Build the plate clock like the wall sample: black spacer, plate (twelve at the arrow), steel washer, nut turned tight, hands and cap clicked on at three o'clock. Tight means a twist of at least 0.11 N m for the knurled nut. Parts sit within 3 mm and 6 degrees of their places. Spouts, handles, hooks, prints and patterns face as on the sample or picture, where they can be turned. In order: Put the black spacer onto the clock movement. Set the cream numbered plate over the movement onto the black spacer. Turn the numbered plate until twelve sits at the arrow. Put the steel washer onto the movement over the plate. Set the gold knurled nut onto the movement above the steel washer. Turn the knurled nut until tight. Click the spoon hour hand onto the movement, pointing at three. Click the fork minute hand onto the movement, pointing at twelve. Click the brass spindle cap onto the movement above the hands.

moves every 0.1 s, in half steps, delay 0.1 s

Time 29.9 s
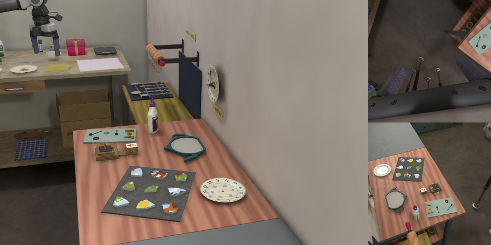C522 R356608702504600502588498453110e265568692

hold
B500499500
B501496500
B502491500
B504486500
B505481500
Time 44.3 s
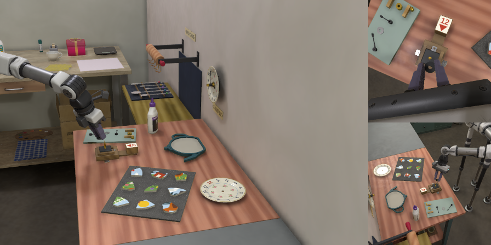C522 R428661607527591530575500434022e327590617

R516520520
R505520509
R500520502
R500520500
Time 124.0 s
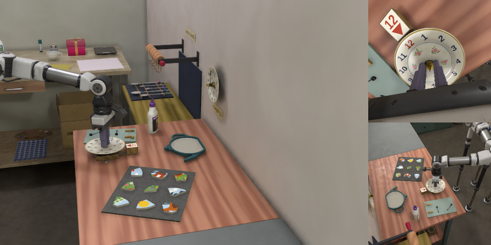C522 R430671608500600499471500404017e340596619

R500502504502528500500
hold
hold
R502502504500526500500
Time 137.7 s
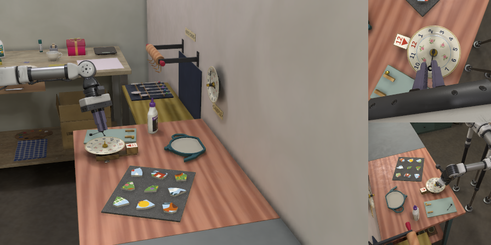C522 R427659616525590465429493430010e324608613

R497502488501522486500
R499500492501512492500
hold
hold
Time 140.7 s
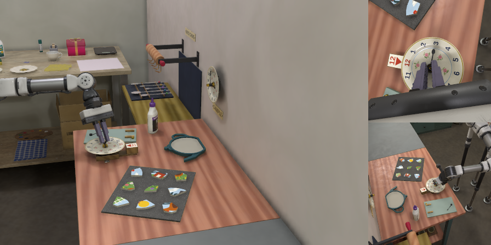C522 R430667607530587461419501441011e324616611

R502518496
R502510498
R500500500
R500496500
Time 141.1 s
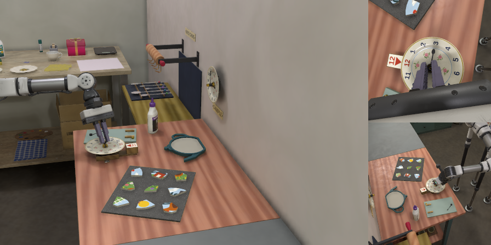C522 R430667607529587461419500441010e324616611

R500492500
hold
hold
hold
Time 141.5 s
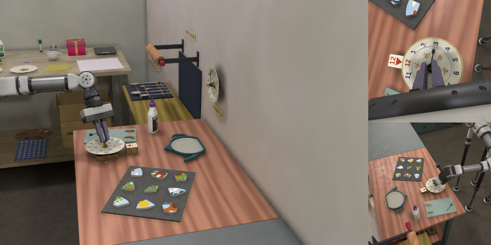C522 R430666607529588461419500441010e324615611

R500504500
R500506500
R500508500
R500508500500500500510
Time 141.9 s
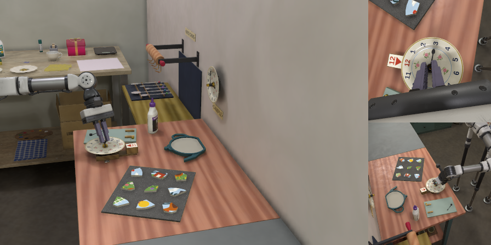C522 R430667607529588461419500441010e324615611

R500506500
hold
hold
hold
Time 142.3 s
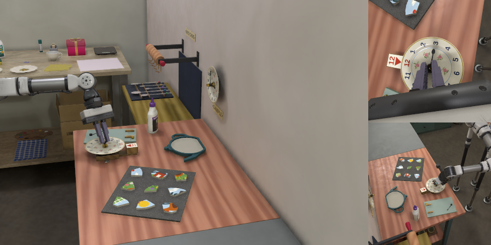C522 R430667607529587461419500441017e324616611

hold
R500498500
R502492500
R504488500500500500489
R502490500
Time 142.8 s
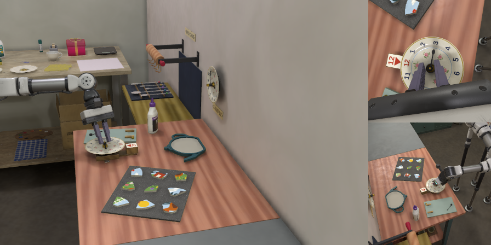C522 R431667607529588461419500441020e324615612

hold
R500500500
hold
hold
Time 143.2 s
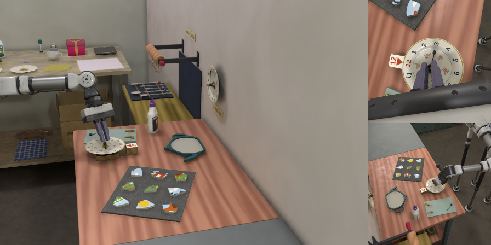C522 R431666607529588461419500441009e324615612

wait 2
R500512498
R502522496
R502526496
R504526496
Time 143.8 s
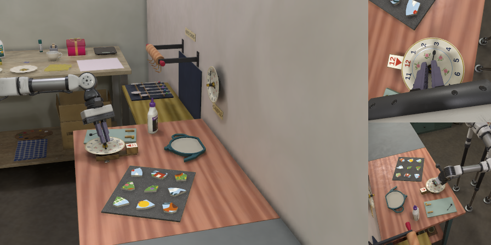C522 R431667607529587461419500441009e324616611

R505532494
R505534494
R505536494
R505534494
R504526496
R502516498
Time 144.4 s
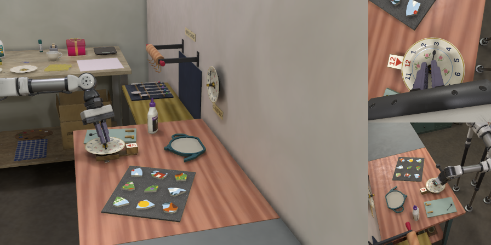C522 R431667607530587461419501441009e324616611

R500504500
R500494502502500502511
R500492502
hold
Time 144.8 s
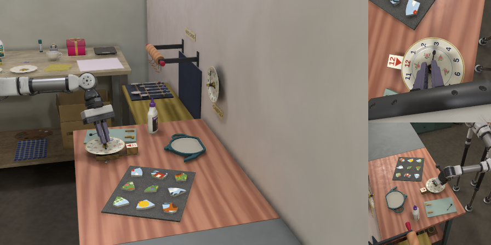C522 R431667607528588461419500441009e325615612

hold
hold
R500506500
R498510500500500500487
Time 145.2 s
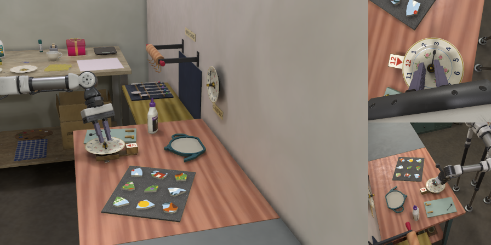C522 R431666607528588461419500441020e325615612

hold
R500504502
hold
hold
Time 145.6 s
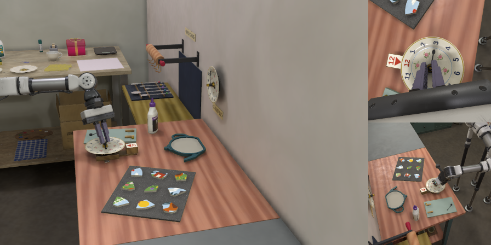C522 R430667607528588461419500441010e325615612

hold
R500498500500500500496
R500496500
R500494500
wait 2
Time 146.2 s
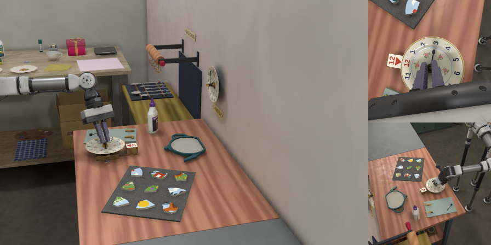C522 R430667607528588461419500441010e324615612

hold
R500502500500500498511
R500504500
R500504500
hold
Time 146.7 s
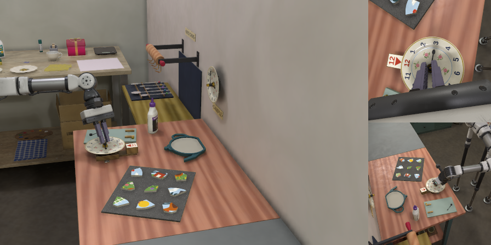C522 R430667607529588461419500441011e324615611

hold
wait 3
R498490504500496504503
R495482510501490506500
R492482517503478510500
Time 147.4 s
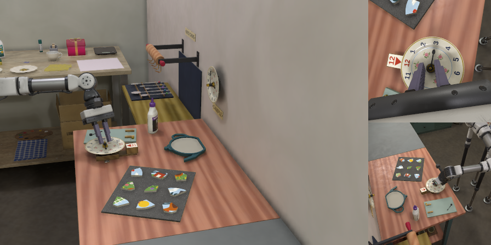C522 R430667607528588461420500440021e324615612

R488488523503470512500
R485494527503464514500e488484501
R485496527505464515500e488486501
R485498527505464515500
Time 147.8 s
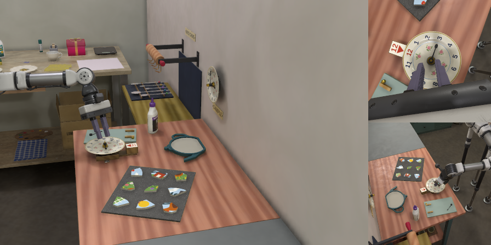C522 R428664611528591468432495426024e322611612

R485498529505464513500
R485498529505462511500
R485498529505462511500
R485500529505462511500
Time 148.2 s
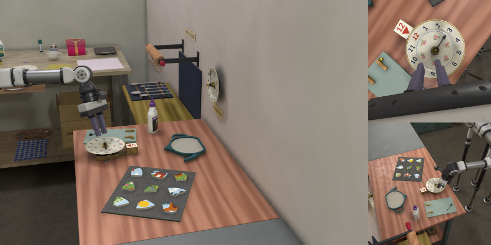C522 R425663618527594480457493410024e319606613

R485502529505462509500
R485500529505462507500
R485500529505462507500
R485502527505462507500
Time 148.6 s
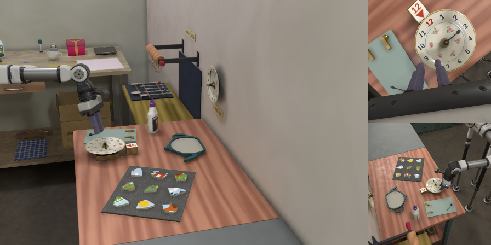C522 R422663624525596491483495402024e317604612

R485504527506462505500
R485502529506462503500e488502495
R485502531506460503500
R485502529506460501500
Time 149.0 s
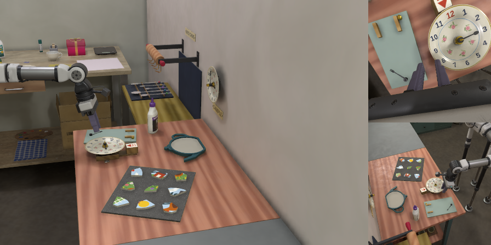C522 R419664629524597500507498400024e315603612

R485504529508462501500
R485502527508462499500
R485502529506462499500
R485504529506462497500
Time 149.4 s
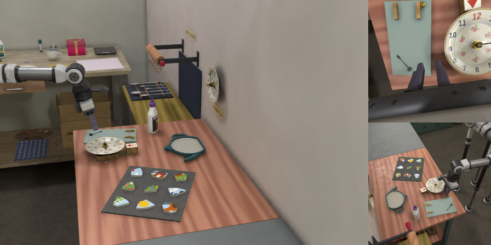C522 R416664634523597511534503406024e313603611

R485506529506462497500
R485506527507462495500
R485506527507462495500
R485506527507462493500
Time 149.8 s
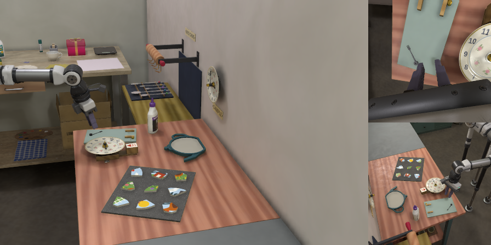C522 R413665641521595522561505421024e311605609

R485508527509462493500e493522491
R485508529509462491500e493528489
R487510527509462491500
R488512525507464489500
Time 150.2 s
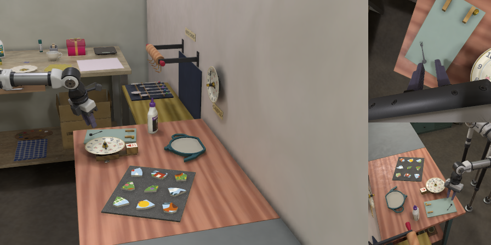C522 R410667646519592533580505440024e309610608

R488516523507466489500
R490516517507470489500
R495514510507478493500
R500508504504488496500
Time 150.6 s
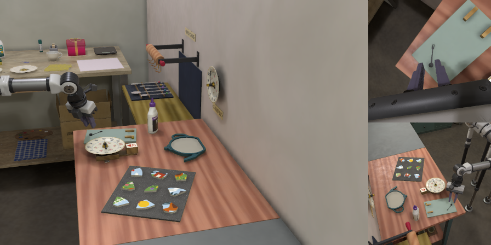C522 R408669650518589541591501458024e308614606

hold
hold
hold
R502510500
R502520502
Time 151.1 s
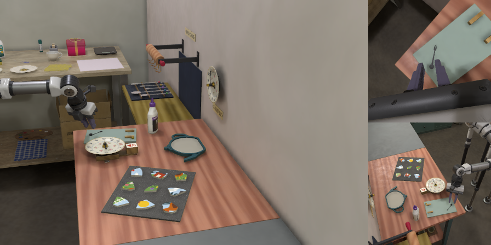C522 R408670651517588544593500463024e309616605

R502528502498498500500
R502528502
R502524500
R500518500
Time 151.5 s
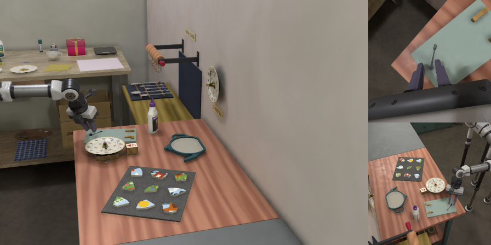C522 R408676651517589543593500463024e310618605

R500510500
hold
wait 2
R500500500500500500483
hold
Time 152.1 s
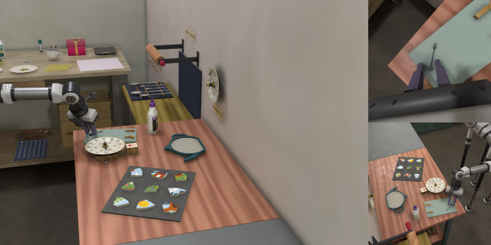C522 R408677651517589543593500463024e310619604

hold
hold
hold
hold
hold
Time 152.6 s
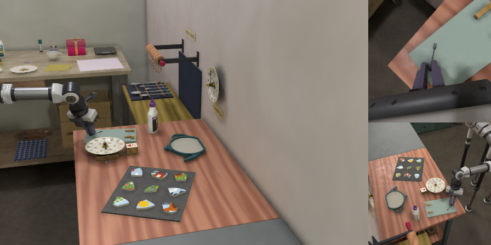C522 R408677651517589543593500463010e310619604

R500500500500500500496
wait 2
R500486498500502500500
R503472494500504500500
R506452480500512500500
R514440463500520502500
R524440438498528502500
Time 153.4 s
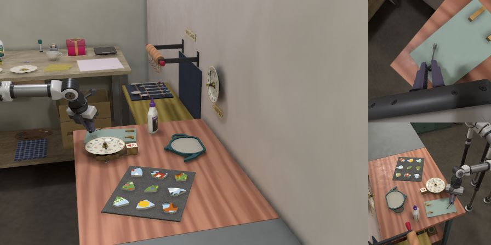C522 R409672650518589542592500460010e309616605

R530450418498530502500
R533464407498532500500
R535474403498532500500
R536484399498532500500
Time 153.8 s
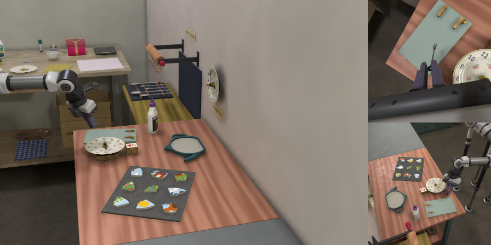C522 R414662635526589537582501443010e308611606

R536490399500530498500
R533496407502528498500
R530500416502526498500
R522502438500520498500
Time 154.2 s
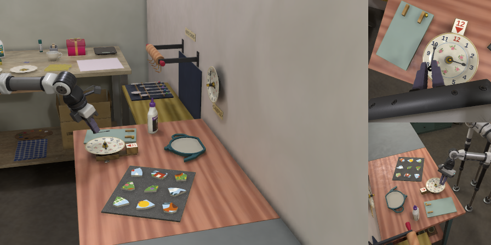C522 R422659613534589531566500425010e313611609

R516502459500514498500
R508502481
hold
hold
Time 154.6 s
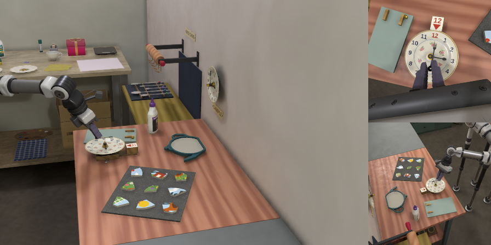C522 R425660605538588528559500420010e314612609

hold
hold
R511502507
R523502514
R530508521
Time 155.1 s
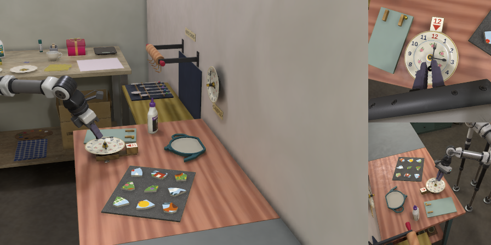C522 R427660606538588528560500420010e316612610

R530512521
R521512514
R510510505
R502508502
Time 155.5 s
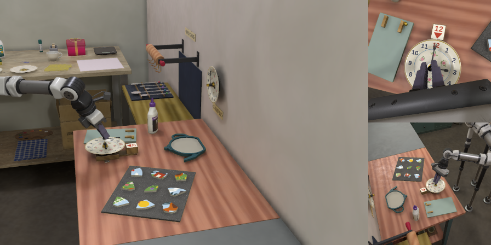C522 R431662609538588528559500420010e320612611

R500506500
R498508500
R498508500
R500510500
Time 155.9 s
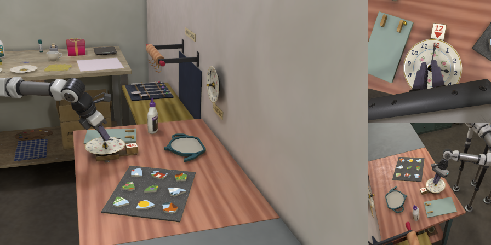C522 R431664609538588528560500420010e320613611

R502510500
R500512500
R500514500
R500516500
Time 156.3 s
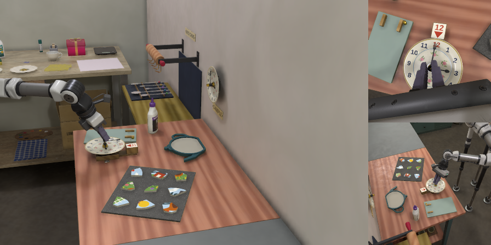C522 R431664609538588529560500420010e319614610

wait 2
R502512500
R500506500
R500502500
R500498500
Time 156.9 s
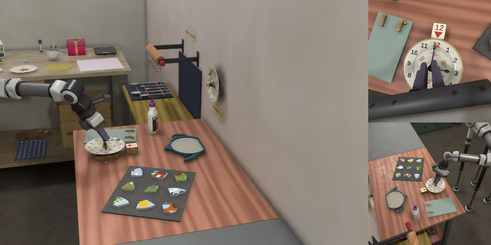C522 R431664609538588528560500420010e319614611

hold
R502500500
R502504500
R502508500
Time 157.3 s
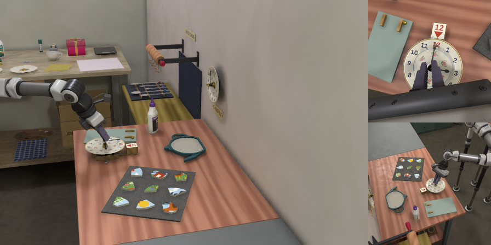C522 R431664609538588528560500420010e320614611

R500512500
R500514500
R500516500
hold
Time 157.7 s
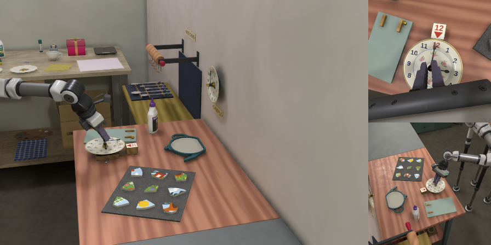C522 R431664609538588529559500420010e320614610

hold
R500512500
R500506500
R500502500
R500498500
R502500500
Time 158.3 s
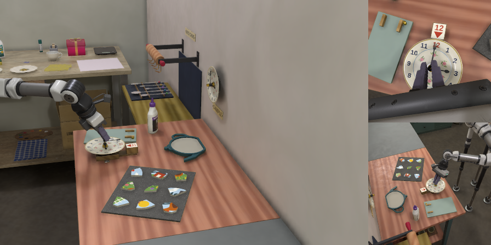C522 R431664609538588528560500420010e320614611

R502502500
hold
R500502502
R498502502
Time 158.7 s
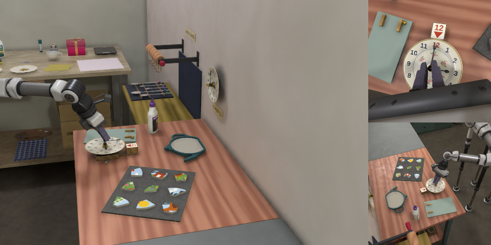C522 R431664609538588528560500420010e320614611

R496502502
hold
R498502498
hold
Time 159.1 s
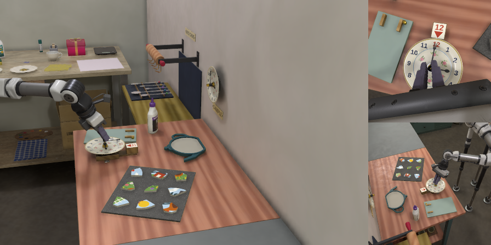C522 R431664609538588528560500420010e319614610

R500502496
R502502498
R504502498
R504502502
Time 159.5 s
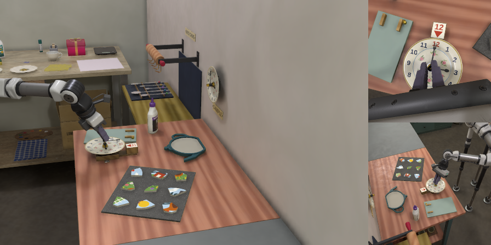C522 R431664609538588528560500420010e320614611

hold
hold
R500502500
R500506500
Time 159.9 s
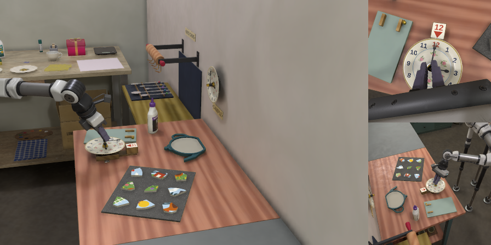C522 R431664609538588528560500420010e320614611

R500508500
R500508502
R500506500
R500506500
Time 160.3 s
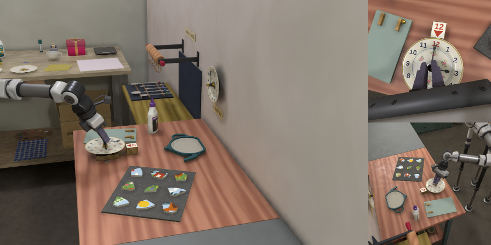C522 R431666609538588528560500420010e320614610

hold
hold
R502510502
R504516502
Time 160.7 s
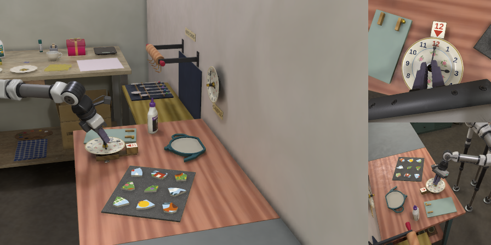C522 R431666609538588528560500420010e320615610

R506522503
R508530505
R508534505
R508538505
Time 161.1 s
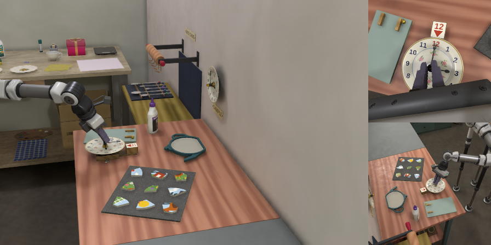C522 R431666609538588529559500420010e320615610

hold
hold
R506530505
R504520502
R502510500
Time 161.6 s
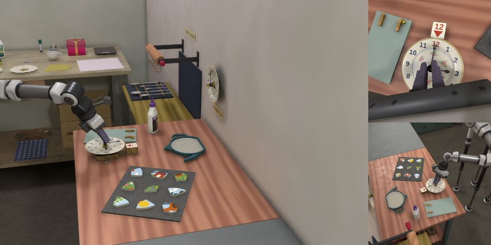C522 R431666609539588529559500420010e320615610

R500502500
R500498500
R500494500
hold
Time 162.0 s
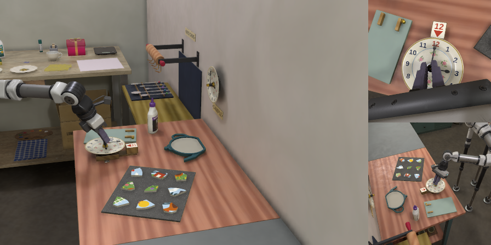C522 R431666609538588528560500420010e320614610

hold
hold
R500500500500500500511
R500504500
hold
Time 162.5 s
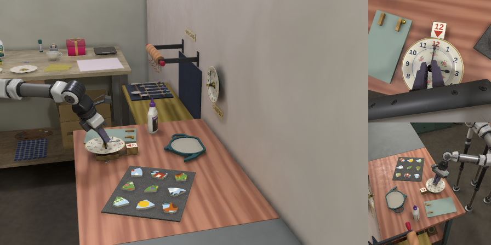C522 R431665609537588528560500420010e320614610

R500502498
hold
hold
hold
